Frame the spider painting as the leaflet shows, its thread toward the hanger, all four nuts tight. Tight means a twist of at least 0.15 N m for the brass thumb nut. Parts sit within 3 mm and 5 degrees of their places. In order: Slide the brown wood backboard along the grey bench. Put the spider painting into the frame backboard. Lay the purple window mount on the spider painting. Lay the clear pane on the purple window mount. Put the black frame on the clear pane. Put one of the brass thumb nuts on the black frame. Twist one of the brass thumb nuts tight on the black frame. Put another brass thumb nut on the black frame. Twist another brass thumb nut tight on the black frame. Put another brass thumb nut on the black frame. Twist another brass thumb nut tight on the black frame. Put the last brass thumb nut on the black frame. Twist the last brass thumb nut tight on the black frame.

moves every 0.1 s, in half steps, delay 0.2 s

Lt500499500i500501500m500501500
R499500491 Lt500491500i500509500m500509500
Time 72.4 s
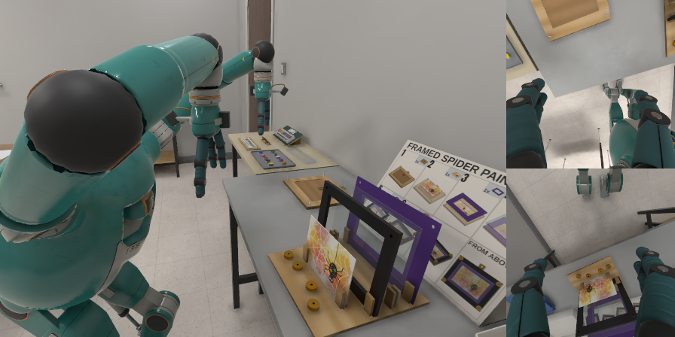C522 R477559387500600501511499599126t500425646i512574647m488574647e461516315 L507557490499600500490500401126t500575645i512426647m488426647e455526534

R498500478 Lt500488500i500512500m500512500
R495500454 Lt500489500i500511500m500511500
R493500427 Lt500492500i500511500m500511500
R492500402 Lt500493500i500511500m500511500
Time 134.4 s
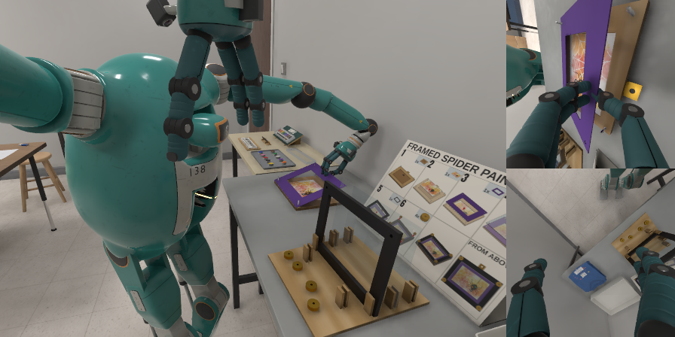C522 R491519326500600500542499591126t500425646i512574647m488574647e432496297 L572608509435574482570567523000t500509646i512493647m488492646e544533509

L502508499500502493500t500502500i500498500m500498500
L502510499502502492500t500502499i500496500m500496500
L500514500503502489500t500499499i500499500m500499500
L501518502503502489500t500504499i500495500m500495500
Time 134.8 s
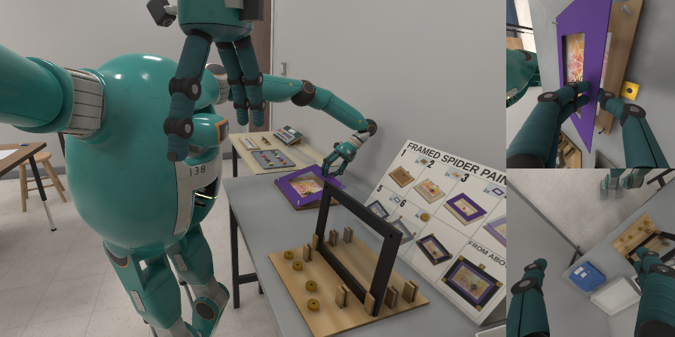C522 R491519326500600500542499591126t500425646i512574647m488574647e432496297 L573610509438577484574564523005t500513647i512491647m488490646e543531511

L503520501502502487500t500510499i500489500m500490500
L503522501503502486500t500510499i500487500m500489501
L504520500503500486500t500506499i500492500m500494500
L508518502503500489500t500500499i500498500m500499500
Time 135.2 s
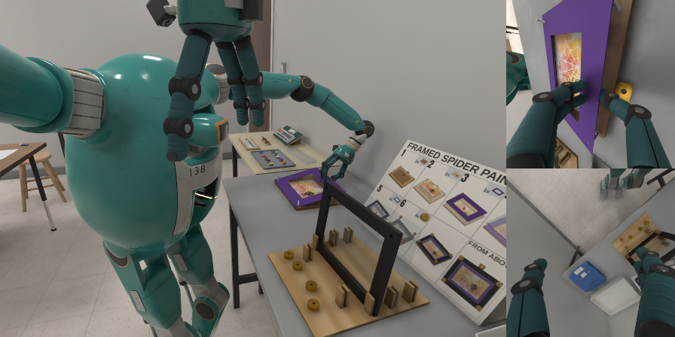C522 R491519326500600500542499591126t500425646i512574647m488574647e432496297 L573615509445583487579556523022t500521646i512482647m488482646e542527514

L514514503503500489500t500498500
L518504503503500489500i500502500
L518490503503500486500
L512472500506500482500t500499500
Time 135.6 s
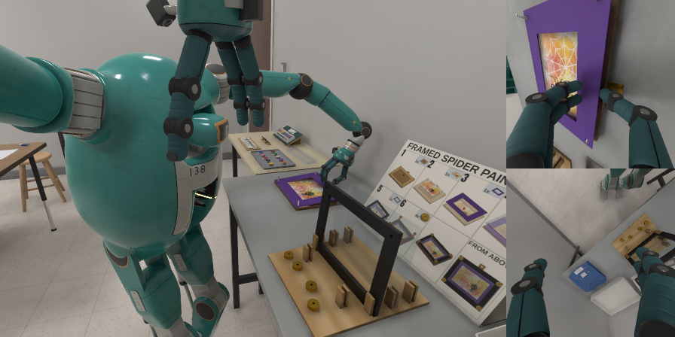C522 R491519326500600500542499591126t500425646i512574647m488574647e432496297 L576618510452587489584549524024t500521645i512480647m488481646e542526515

L505454492505500478500e482422532
L497440469505500478500
L492430444505500481500e472424531
L491428419504500488500e479446520
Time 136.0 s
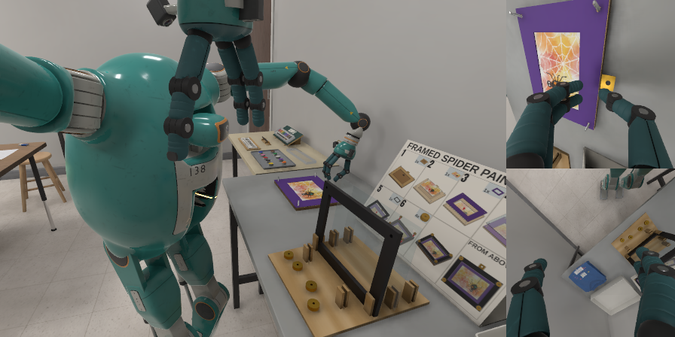C522 R491519326500600500542500591126t500425646i512574647m488574647e432496297 L578609507466594492590535525022t500520645i512481647m488481646e538511521

L494424401502498492500e491456501
L493424389501498495500e500458481
L491422386501498495500
L490426387501498495500
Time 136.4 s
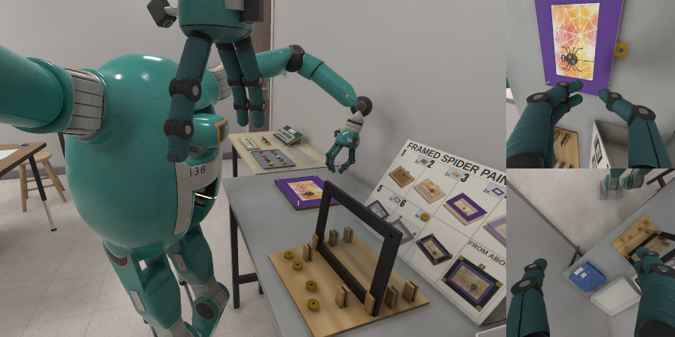C522 R491519326500600500542500591126t500425646i512574647m488574647e432496297 L576593487473596494592527527022t500520645i512481647m488481646e536500522

L490428387500498496500
L492426388500498496500
L491426386501500495500
L492428388501500495500e512462432
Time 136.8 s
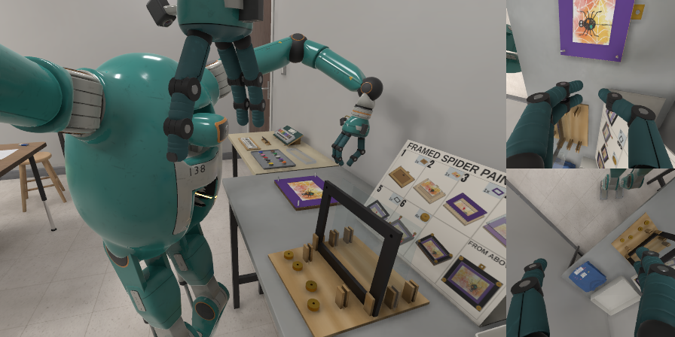C522 R491519326500600500542500591126t500425646i512574647m488574647e432496297 L575577463478597495593523528022t500520645i512481647m488481646e538493513

L491430386501498495500e512462423
L491440386501498495500e509470419
L490454384500498496500e511480414
L491472381500498496500
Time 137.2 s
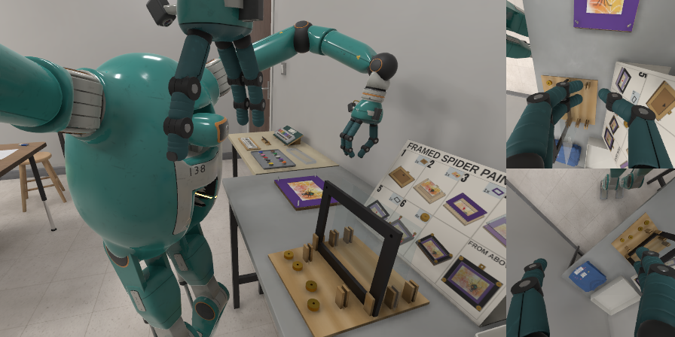C522 R491519326500600500542500591126t500425646i512574647m488574647e432496297 L573563438482598496594518529022t500520645i512481647m488481646e540485497

L490490380501498495500
L492498379500498493500
L491504381500498493500
L490518399500500493500
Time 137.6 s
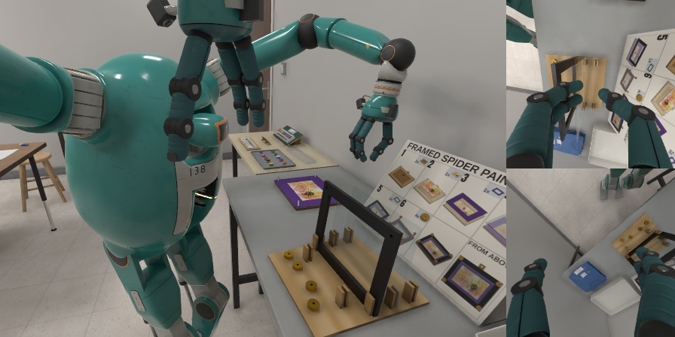C522 R491519326500600500542500591126t500425646i512574647m488574647e432496297 L572558412486599497594514531022t500520645i512481647m488481646e542484476

L491526416499500494500
L496536447
L494542471
L495536489
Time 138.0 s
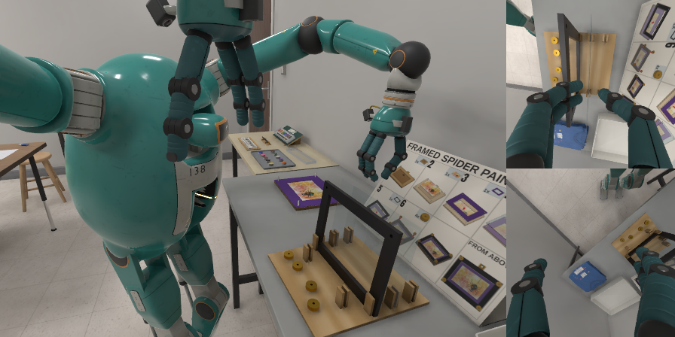C522 R491519326500600500542500591126t500425646i512574647m488574647e432496297 L570564394490599497594511532022t500520645i512481647m488481646e541490459

L498524497
hold
hold
hold
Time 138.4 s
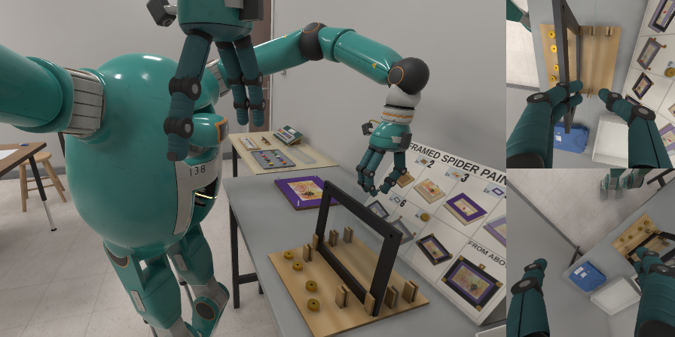C522 R491519326500600500542499591126t500425646i512574647m488574647e432496297 L569569393490599497594511532022t500520645i512481647m488481646e542492458

L501506502500498500500
L501514502
L499522503500498500500
L498526501500496500500
L498530501
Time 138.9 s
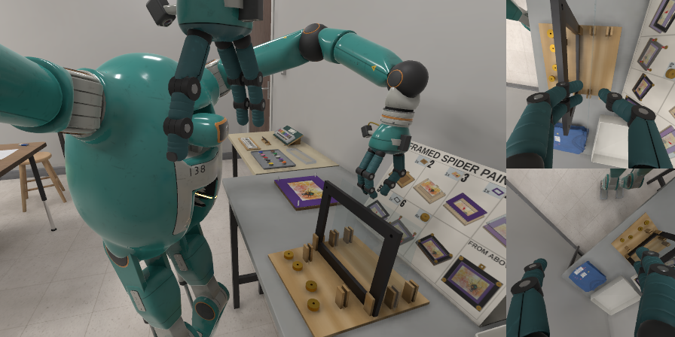C522 R491519326500600500542499591126t500425646i512574647m488574647e432496297 L570571393490599497594511532022t500520645i512481647m488481646e542494458

L497530499
L497524499
L499514498
hold
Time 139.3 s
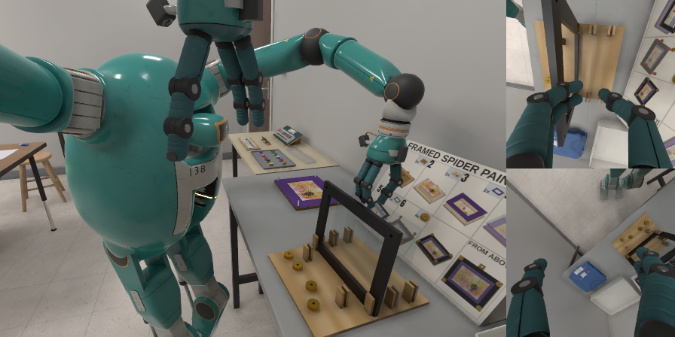C522 R491519326500600500542499591126t500425646i512574647m488574647e432496297 L569577393490599497593511534022t500520645i512481647m488481646e543496458

L500502500
Lt500496500i500504500m500503500
Lt500495500i500505500m500504500
Lt500495500i500505500m500504500
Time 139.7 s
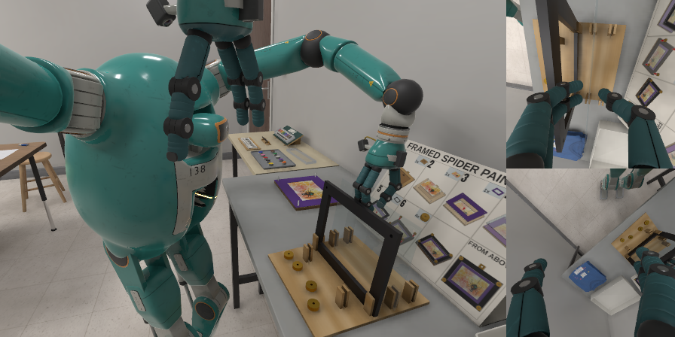C522 R491519326500600500542499591126t500425646i512574647m488574647e432496297 L569579393490599497593510534022t500520645i512481647m488481646e543497457

Lt500495500i500505500m500504500
Lt500495500i500505500m500504500
Lt500495500i500505500m500504500
Lt500495500i500505500m500504500
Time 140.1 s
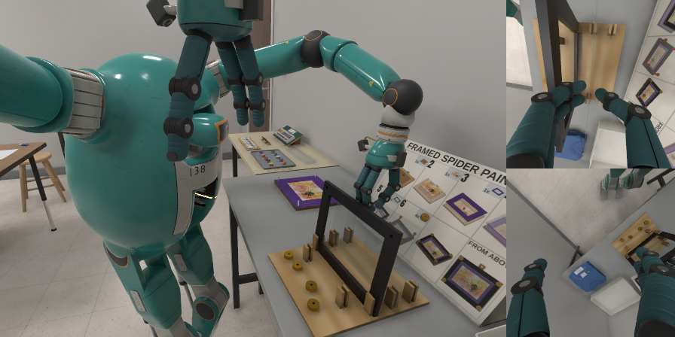C522 R491519326500600500542499591126t500425646i512574647m488574647e432496297 L569579393490599497593511534011t500514645i512487647m488485646e543497457

Lt500495500i500505500m500504500
Lt500495500i500501500m500504500
Lm500505500
Lt500499500i500502499m500501500
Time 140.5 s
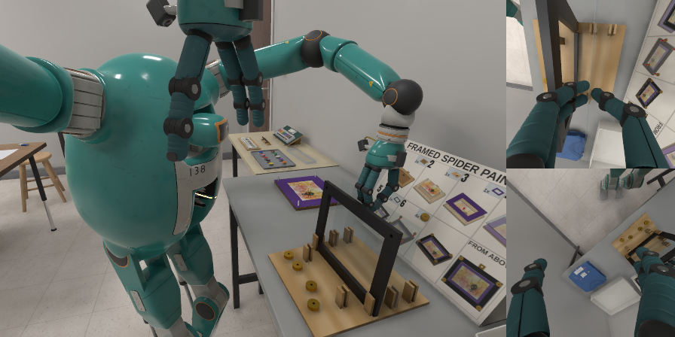C522 R491519326500600500542499591126t500425646i512574647m488574647e432496297 L569579393490599497593511534001t500508646i512491647m488490646e543497457

Lt500491495i500510496m500507497
Lt500483490i500517493m500513493
Lt500477486i500520490m500518491
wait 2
L500496500
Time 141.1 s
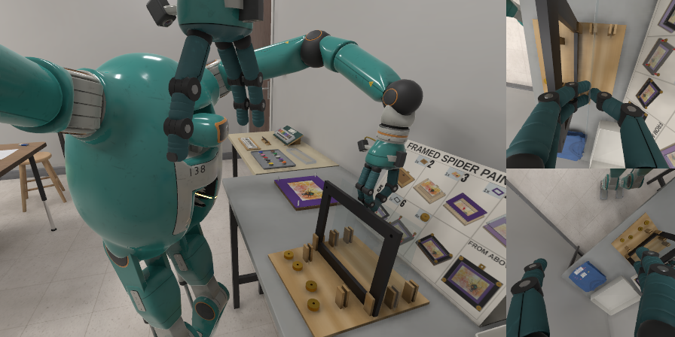C522 R491519326500600500542499591126t500425646i512574647m488574647e432496297 L569579393490599497593511534000t500505645i512493647m488492646e543497457

L501490502i500519490
L503478501
L503466501
L504448500e490472499
L505434501e488466500
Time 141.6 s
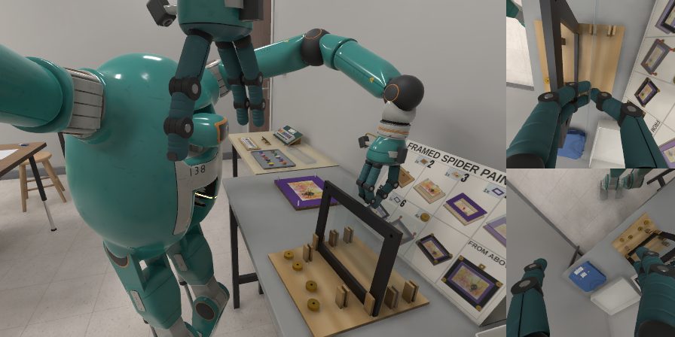C522 R491519326500600500542499591126t500425646i512574647m488574647e432496297 L569575393490599497593511534000t500505645i512493646m488492646e543495458

L507426503e489466502
L508428505503502501500
L507426508501502502500
L502432515
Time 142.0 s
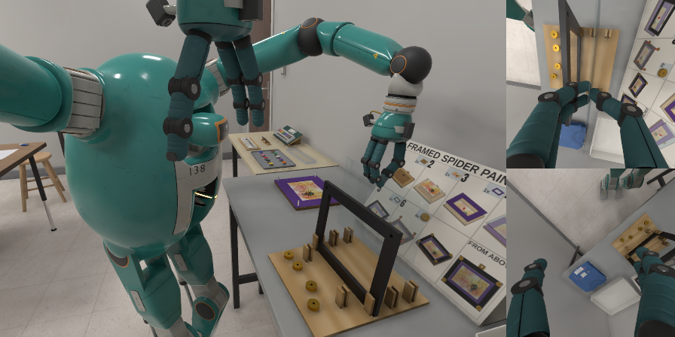C522 R491519326500600501542499591126t500425646i512574647m488574647e432496297 L571560394490599497594511534000t500505645i512493646m488492646e540488458

L497450537499500505500
L490472557497502511500
L484496582498502515500
L480512601496502516500
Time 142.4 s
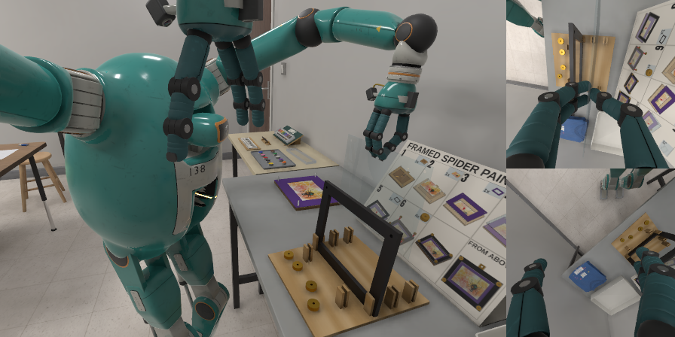C522 R491519326500600501542499591126t500425646i512574647m488574647e432496297 L570549401486599496593515533000t500505645i512493646m488492646e540483466

L478520610495502519500
L476522611495502519500
L476522611495502519500
L475522613495504519500e487512597
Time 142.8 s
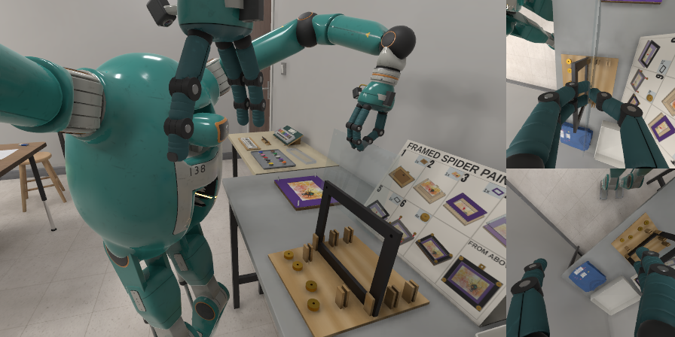C522 R491519326500600501542499591126t500425646i512574647m488574647e432496297 L565553424473596493591528530000t500505645i512493646m488492646e541483489

L477522612495504519500e481514591
L477524612495502519500e479522588
L476524611495502519500i500519491m500518491e474524584
L474524612495502519500e471522576
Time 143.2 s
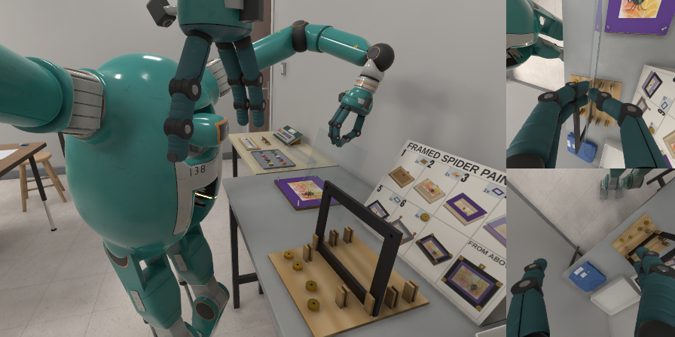C522 R491519326500600501542499591126t500425646i512574647m488574647e432496297 L559558448460591489587541527000t500505645i512493646m488492646e537487510

L475524613494502520500e468522571
L477524612494504520500
L477522612495504519500
L476524611495502519500
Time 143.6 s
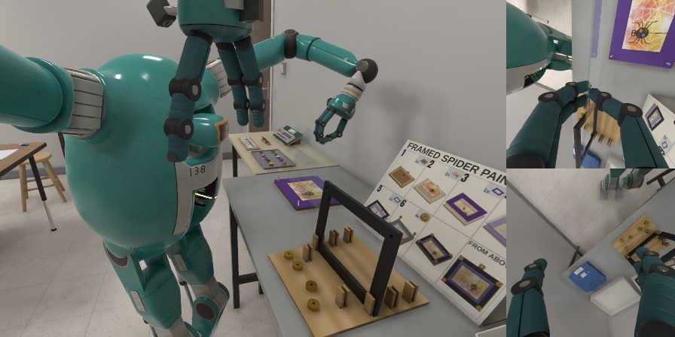C522 R491519326500600500542499591126t500425646i512574647m488574647e432496297 L553563472447584485580555523000t500505645i512493647m488492646e530492526

L477524605497502518500
L479526597496502516500
L484528573497502514500
L487528552498502508500
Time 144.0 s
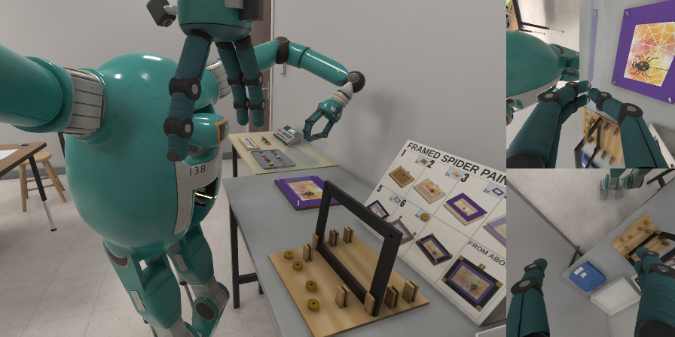C522 R491519326500600501542499591126t500425646i512574647m488574647e432496297 L548568495437575483573566520000t500505644i512492647m488492646e524497536

L493526527500502504500
L497522511
L499518503
L500512500500500500500
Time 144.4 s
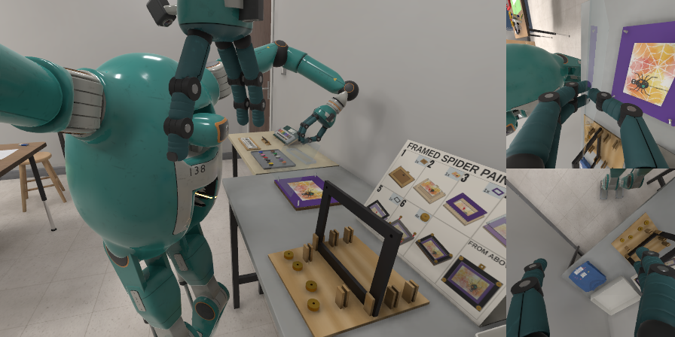C522 R491519326500600500542499591126t500425646i512574647m488574647e432496297 L546573502433572483570569518000t500505644i512492647m488492646e523499537

Lt500480488i500520490
hold
hold
L503508501
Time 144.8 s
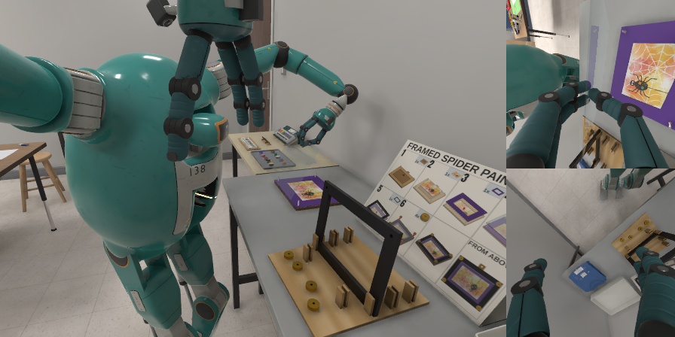C522 R491519326500600500542499591126t500425646i512574647m488574647e432496297 L546575502433572483570569519000t500505644i512492647m488492646e524499537

L505516501503500501500
L511522503
L518522503e523506479
L522520505
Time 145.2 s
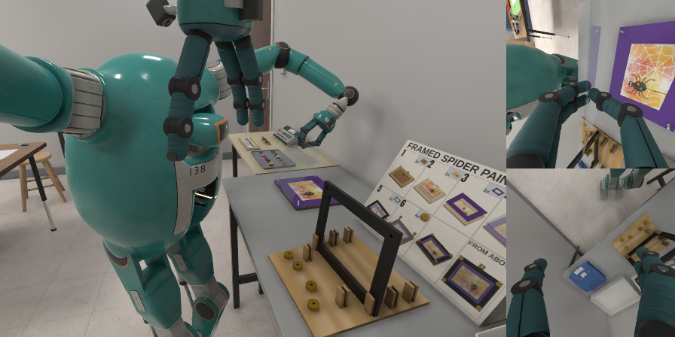C522 R491519326500600500542499591126t500425646i512574647m488574647e432496297 L547578503433572484570569519000t500505644i512492647m488492646e525500535

L525516506
L523516507
L522514505
L522514505
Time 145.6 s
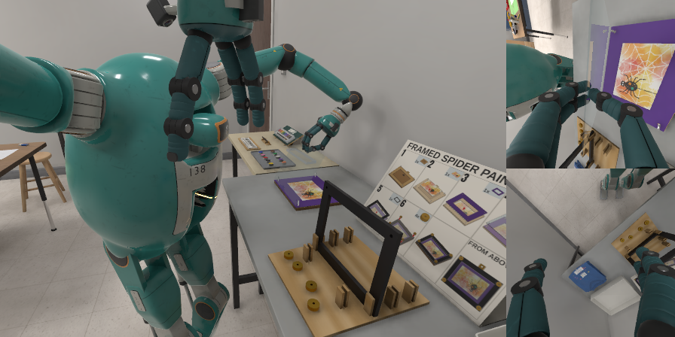C522 R491519326500600500542500591126t500425646i512574647m488574647e432496297 L552582504433572484570569519000t500505644i512492647m488492646e530502531

L522514505
L522514505
L522514505
L522514505
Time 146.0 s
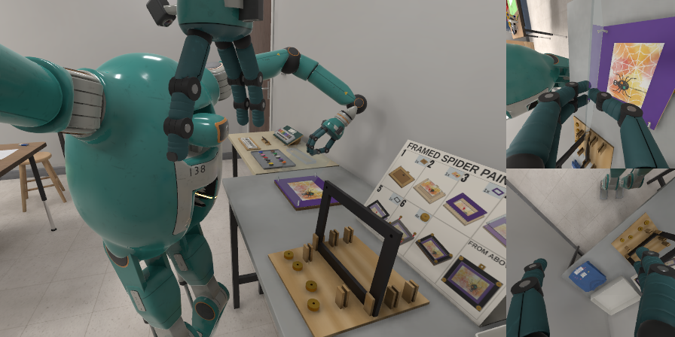C522 R491519326500600500542499591126t500425646i512574647m488574647e432496297 L556585505433572484570569519000t500505644i512492647m488492646e533505528

L522516505
L525518506
L525522506
L526526505
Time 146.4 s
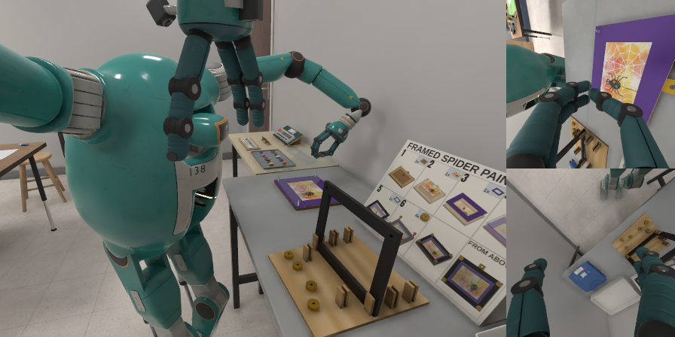C522 R491519326500600500542499591126t500425646i512574647m488574647e432496297 L561588506433572484570569519000t500505645i512493647m488492646e537509524

L527530507
L527534507
L525536506
L522536505
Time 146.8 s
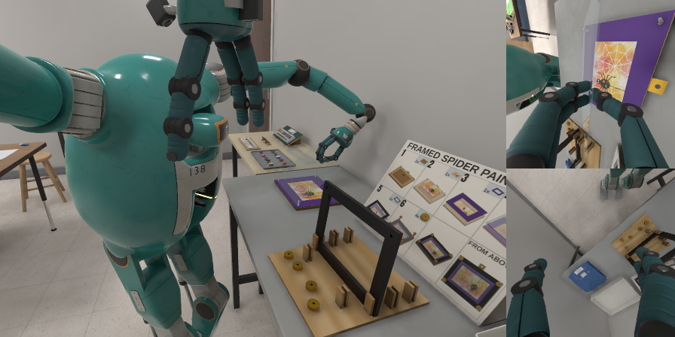C522 R491519326500600500542499591126t500425646i512574647m488574647e432496297 L567595508433572484569569519000t500506645i512493647m488492646e541517518

L518538506
L514540503
L512540504
L508532502
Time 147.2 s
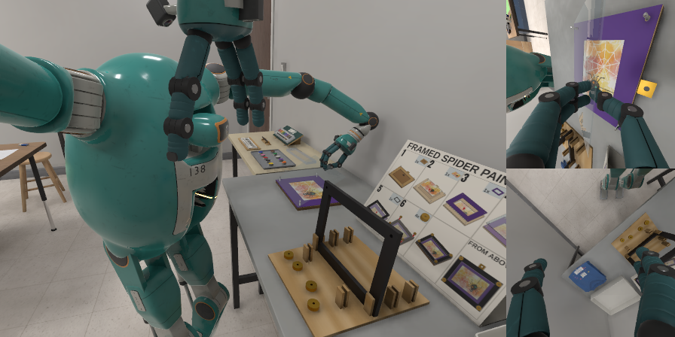C522 R491519326500600500542500591126t500425646i512574647m488574647e432496297 L571603509433572484570569519000t500507645i512494646m488493645e544529511

L505524501
L503514501t500476486i500517491m500515492
hold
hold
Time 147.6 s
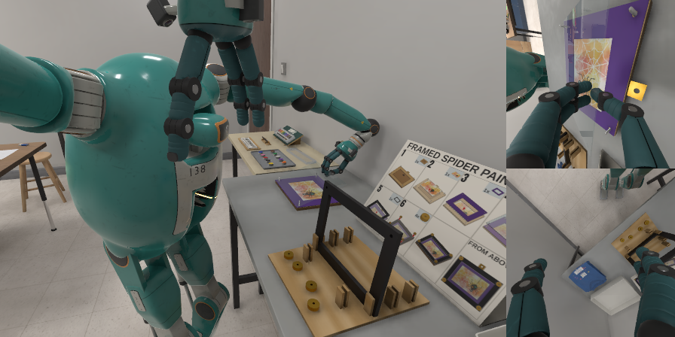C522 R491519326500600500542499591126t500425646i512574647m488574647e432496297 L572608509433572484569569519000t500508646i512494646m488493645e544537506

hold
L503504501t500487494i500509496m500508497
L503504501502500496500t500501500i500501500m500501500
L504506500503500493500t500502500i500499500m500499500
L505508501504500488500t500502499i500497500m500497500
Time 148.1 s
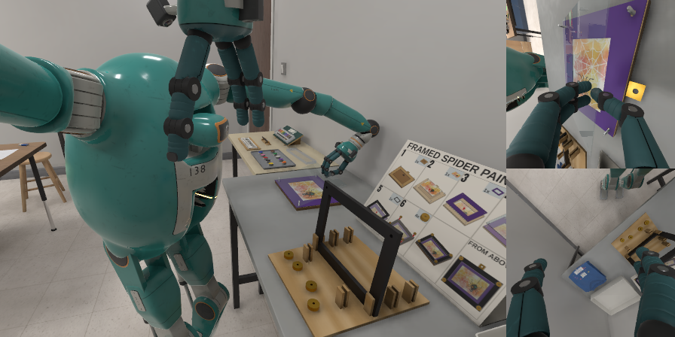C522 R491519326500600500542499591126t500425646i512574647m488574647e432496297 L572608509433572484570569520000t500509646i512493646m488493645e544537506

L504512502504502488500t500502499i500496500m500496500
L504512502503502486500t500498499i500499500m500499500
L503518501503500486500t500507499i500491500m500491500
L503520501505500485500t500509499i500490500m500489501
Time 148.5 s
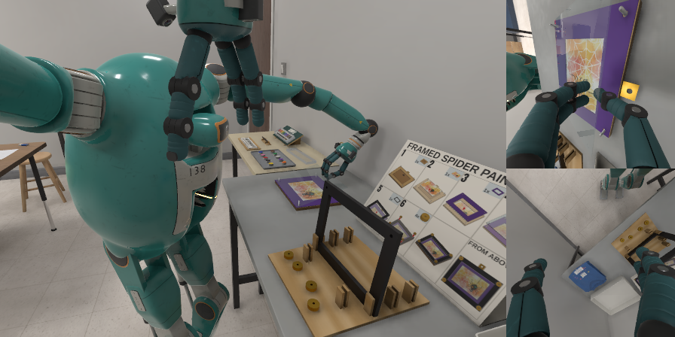C522 R491519326500600500542499591126t500425646i512574647m488574647e432496297 L573611509439578487575563521006t500513646i512490646m488490645e543531510

L502522499503500486500t500510499i500489501m500488502
L504520500503500486500t500506499i500495501m500496501
L509518504503500489500
L515512505503500489500i500501500m500502500e501494497
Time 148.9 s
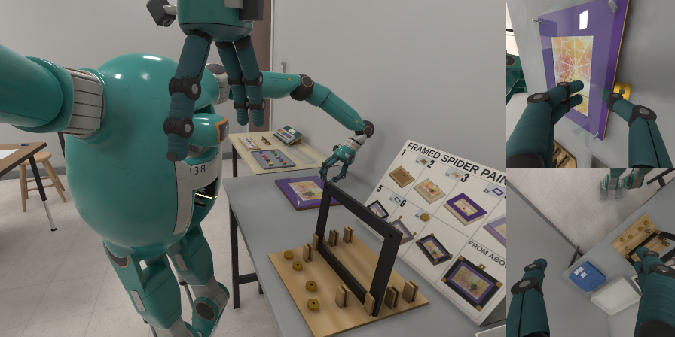C522 R491519326500600500542499591126t500425646i512574647m488574647e432496297 L574616509447584489581554522027t500523645i512480646m488479646e542527514

L516504504503500489500t500499500e502486499
L517490501503500486500t500498500
L512474500505500481500t500497500
L505456490505502478500t500500501i500497500m500497500
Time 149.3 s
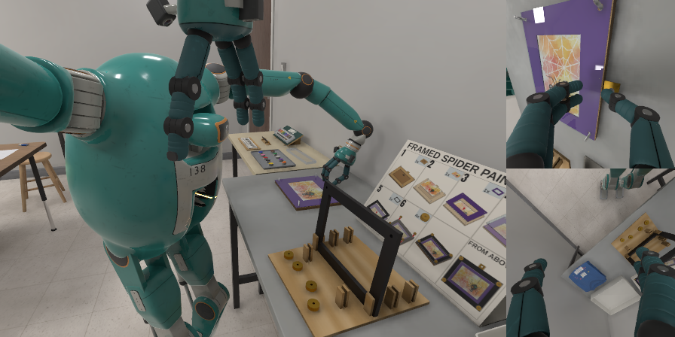C522 R491519326500600501542499591126t500425646i512574647m488574647e432496297 L577617510454588491585547524026t500523645i512481647m488481646e542524515

L495446468504500479500
L488442442503500482500m500497500
L483444414503500486500
L479450393502498492500e493464497
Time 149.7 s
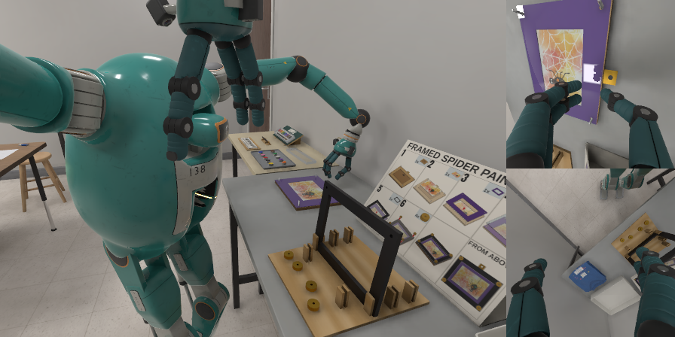C522 R491519326500600500542499591126t500425646i512574647m488574647e432496297 L577606504469595494592532525028t500523646i512478647m488478646e537508522

L479450384501498495500
L479450381501498495500
L478454380501498495500
L478454380501498495500
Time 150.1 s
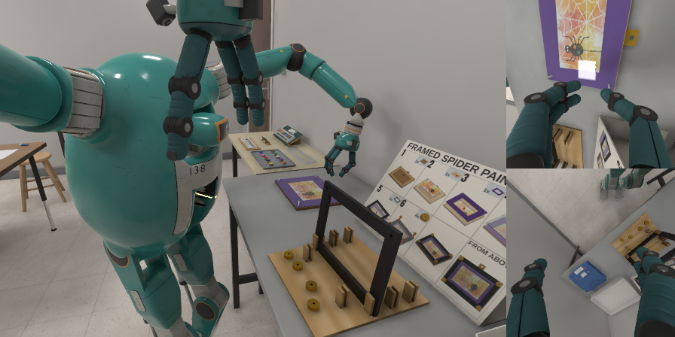C522 R491519326500600500542500591126t500425646i512574647m488574647e432496297 L573595480475597496593526526029t500523646i512478647m488478647e537500519

L480452379500498496500
L479452381500498496500e517470436
L479452381501498495500e516468427
L478452380501498495500e513470422
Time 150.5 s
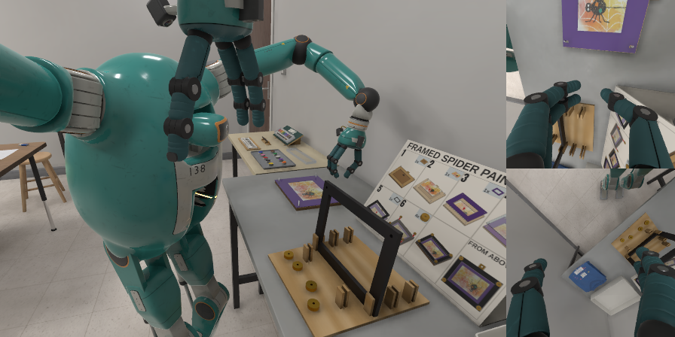C522 R491519326500600500542500591126t500425646i512574647m488574647e432496297 L569585454479598496594521528029t500523646i512478647m488478647e541494507

L478452380500498493500
L478452380500498493500
L478454380500498496500
L481454380500498496500
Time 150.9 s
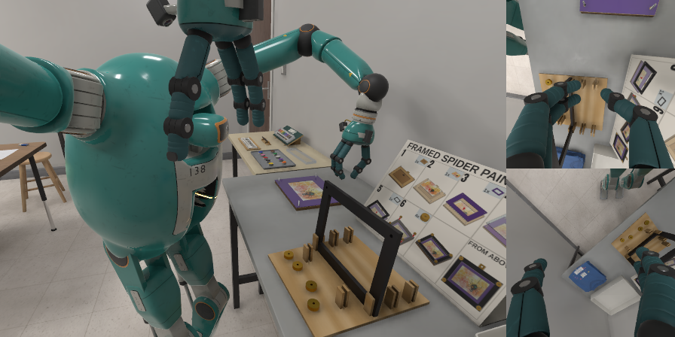C522 R491519326500600500542500591126t500425646i512574647m488574647e432496297 L565575428484599497594516529029t500523646i512478647m488478647e543488490

L481454380500498493500
L479456384500498493500
L481472399500498496500
L483492419500498496500
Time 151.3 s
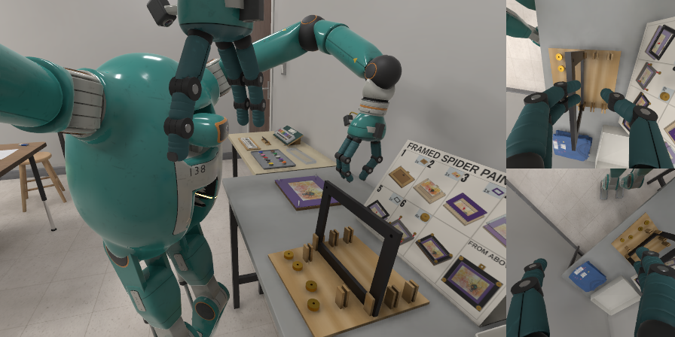C522 R491519326500600500542500591126t500425646i512574647m488574647e432496297 L561565402488599498594512531029t500523646i512478647m488478647e542485469

L489516448
L492528472e495510468
L495530489
L498522497
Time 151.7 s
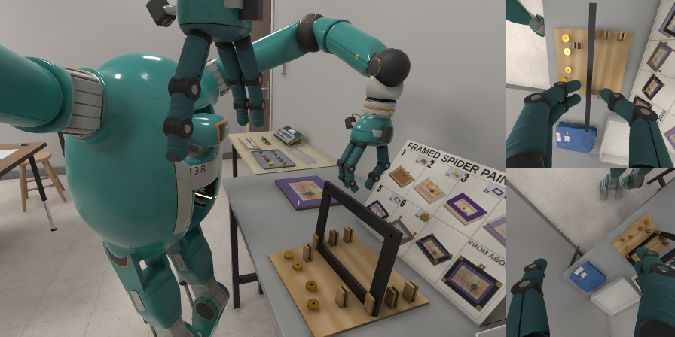C522 R491519326500600500542500591126t500425646i512574647m488574647e432496297 L558567390490599498594510532029t500523646i512478647m488478647e540487457

L498514501
hold
hold
L499504498
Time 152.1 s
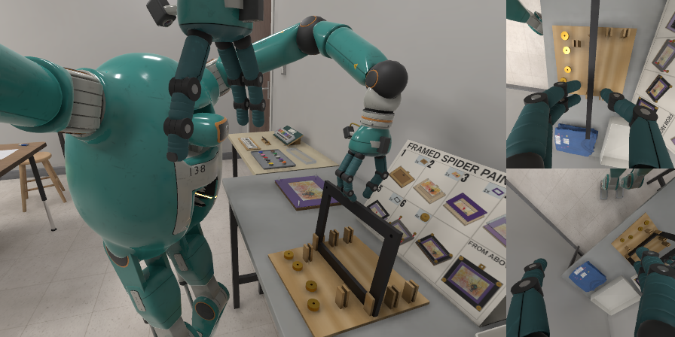C522 R491519326500600500542499591126t500425646i512574647m488574647e432496297 L558570389490599498594510532029t500523646i512478647m488478647e540488457

L499512498
L499520498
L499526498
L496530498
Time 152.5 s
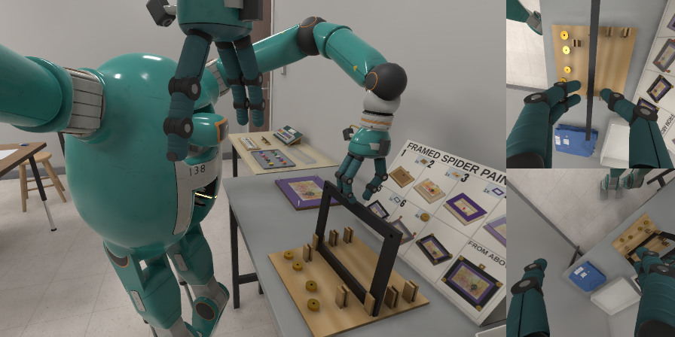C522 R491519326500600500542499591126t500425646i512574647m488574647e432496297 L558572389490599498594510532029t500523646i512478647m488478647e540490456

L497528499
L497520499
L500514500
L500508500
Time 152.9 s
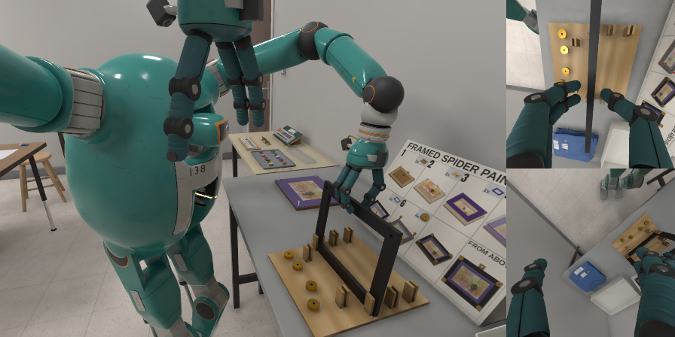C522 R491519326500600500542499591126t500425646i512574647m488574647e432496297 L557578388490600498594510532029t500523646i512478647m488478647e541492455

L500504500
hold
Lt500495500i500504500m500504500
Lt500494500i500505500m500505500
Lt500494500i500505500
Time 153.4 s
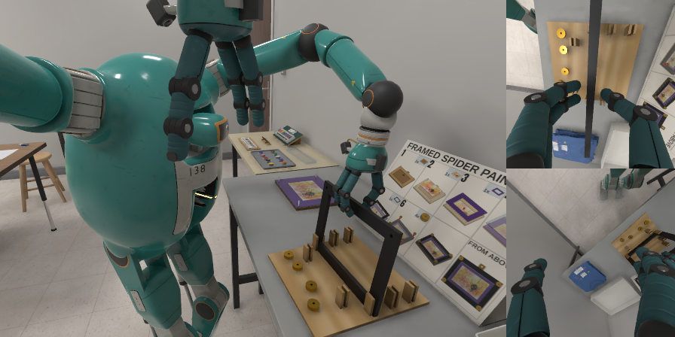C522 R491519326500600500542499591126t500425646i512574647m488574647e432496297 L557579388490600498594510532027t500523646i512478647m488478647e541493455

Lt500494500i500505500m500505500
Lt500494500i500505500m500505500
Lt500494500i500505500m500505500
Lt500494500i500505500m500505500
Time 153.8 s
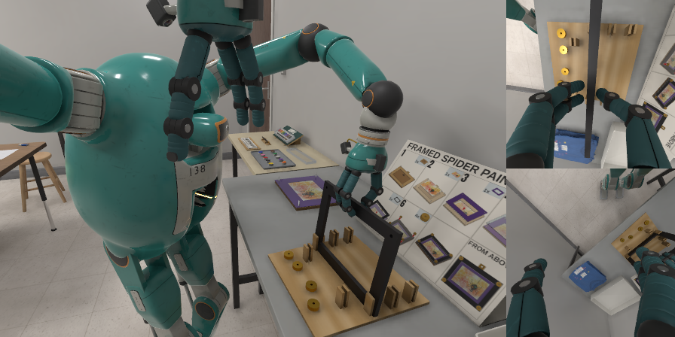C522 R491519326500600500542499591126t500425646i512574647m488574647e432496297 L557579388490600498594510532013t500515646i512484647m488484647e541493455

Lt500494500i500505500m500505500
Lt500498499i500501500m500501500
Lt500490495i500508497m500507497
Lt500481489i500514493m500514493
Lt500476486i500519491m500519491
